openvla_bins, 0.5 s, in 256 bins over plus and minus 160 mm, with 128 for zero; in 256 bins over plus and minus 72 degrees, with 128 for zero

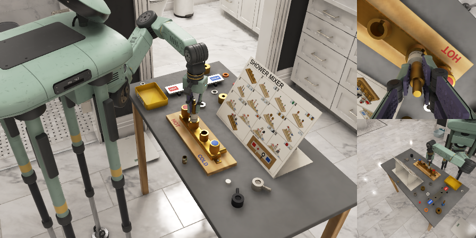R 64 -46 1433, 0 77 64, -90 -28 34, 16. Base. Camera 1022, 0 -77 -64

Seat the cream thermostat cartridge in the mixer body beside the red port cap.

128 136 135 128 128 128 27 128 128 128
